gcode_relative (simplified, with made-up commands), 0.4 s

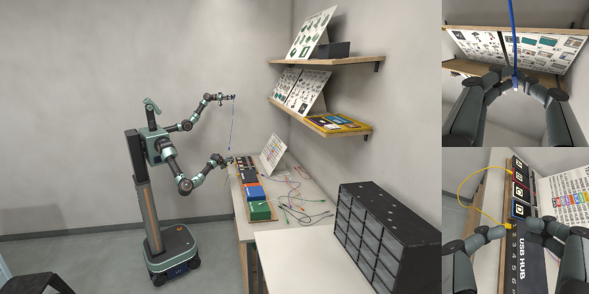R 556 -266 994, 70 46 -54, 70 -29 65, 24, tips 0 -21 129, 12 20 131, -12 20 131. L 777 -21 1490, 71 -70 0, 70 71 0, 3, tips 0 10 145, 12 -10 146, -12 -10 147. Base. Camera -269 -1777 1800, 42 84 -35, 88 -47 -8

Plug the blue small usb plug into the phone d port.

T2 G91 G1 X-0.4 Y0.0 Z0.2 A0.0 B0.0 C0.0 S0.0
M100 (base) -8.6 0.0 2.5
